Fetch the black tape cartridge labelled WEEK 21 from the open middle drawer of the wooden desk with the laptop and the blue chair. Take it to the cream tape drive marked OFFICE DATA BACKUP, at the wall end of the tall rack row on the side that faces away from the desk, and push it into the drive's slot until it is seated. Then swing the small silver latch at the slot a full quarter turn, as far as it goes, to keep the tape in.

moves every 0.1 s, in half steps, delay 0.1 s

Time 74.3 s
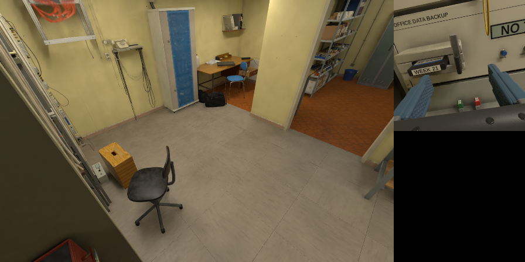C536 R000690544577499564564501423087e000638481

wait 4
R500498498
hold
hold
R502496498500500500460
R506494501500500500460
R511490507500500500460
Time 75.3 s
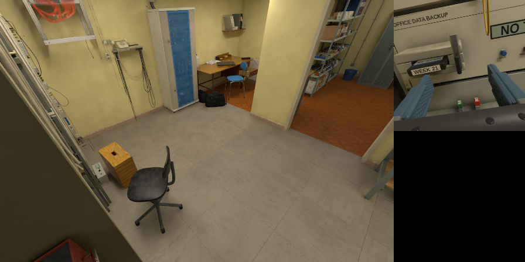C536 R000689544577499564564500423077e000638481

R517492512500500500460
R521494514500500500460
R519496512500500500460
R513498508500498500460
R510498503500498500460
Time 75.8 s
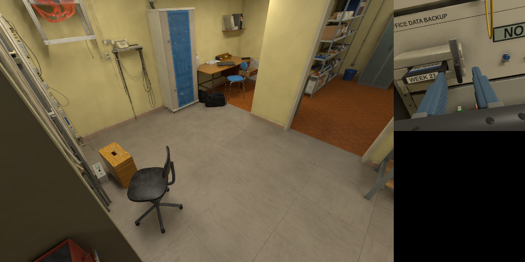C536 R000689548577499564564500423032e000638483

R506498503e495500506
hold
hold
hold
R500498496496502498500
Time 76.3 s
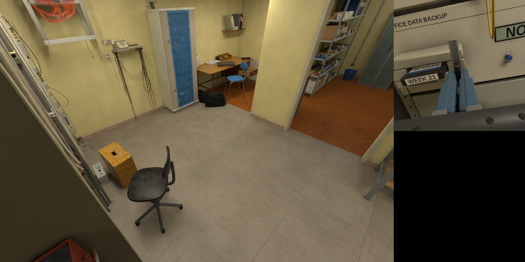C536 R000689549576499565565501424008e000638483

R500498496487502490500
R500498496474502479500
R500498496450502458500
R500496496432504444500
R500496496421504433500
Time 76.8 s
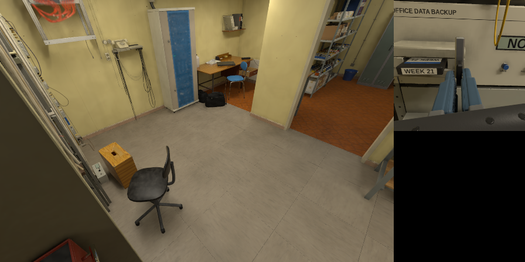C536 R000689549576499565562471427013e000638484

R500492496418502428500e455498505
R502492496419502430500
R502492496425504435500
R502492496436504444500
R500492496447502454500
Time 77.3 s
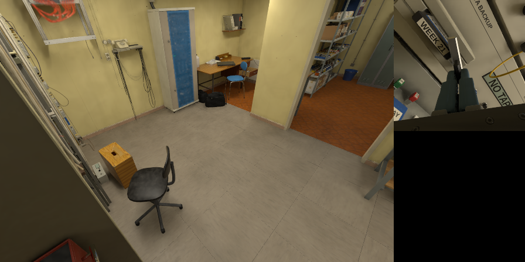C536 R000689549576499565521406474008e000637484

R502492496460502465500
R502492496473502475500
R502492496485502486500
hold
hold
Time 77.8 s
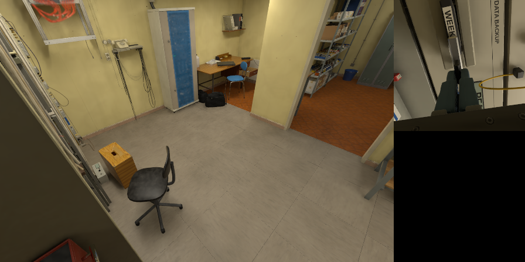C536 R000689549576500565499400501008e000637484

R501492494498502496540
R501492494498502496540
R499494494496502496540
R494498495498500498540
R491498491500500498540
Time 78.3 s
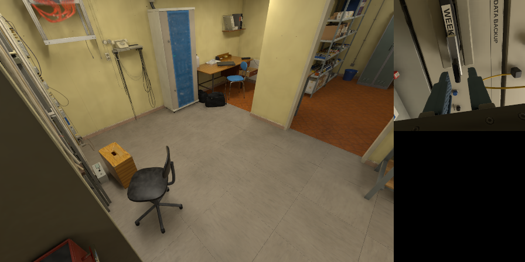C536 R000689548577499564497400502033e000637484

R486496484500500500540
R474498479500500500540
R467496472500500500539e463498486
R458492463
R452486458
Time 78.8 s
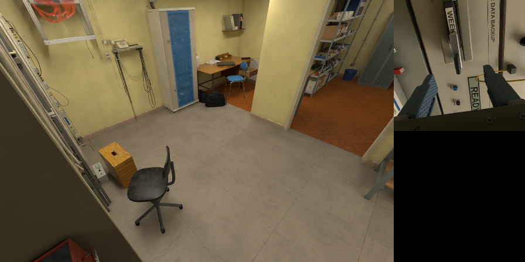C536 R000689543577499564497400502078e000636481

R454484461
R459484467
R473486475
R484490482
R493494491
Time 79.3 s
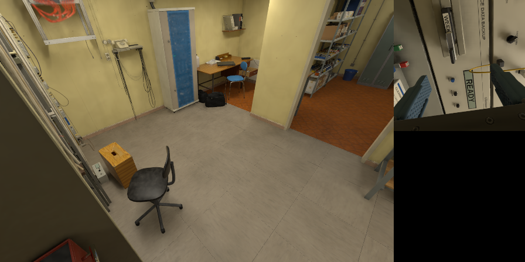C536 R000685535577499564497400502094e000632475

hold
hold
hold
hold
hold
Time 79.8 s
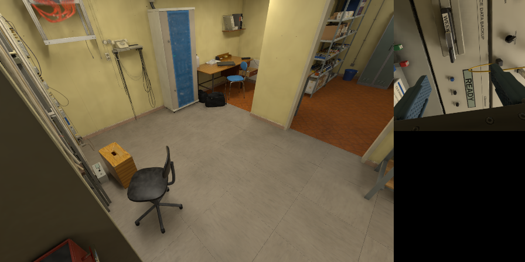C536 R000685534577499564497400502094e000632474

hold
hold
hold
hold
hold
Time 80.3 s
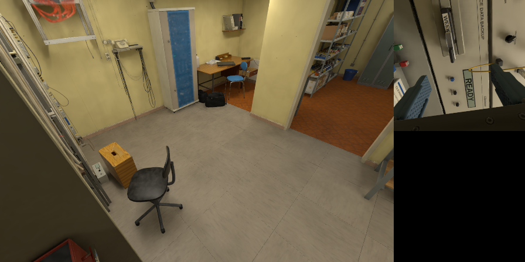C536 R000685534577499564497400502094e000632474

done
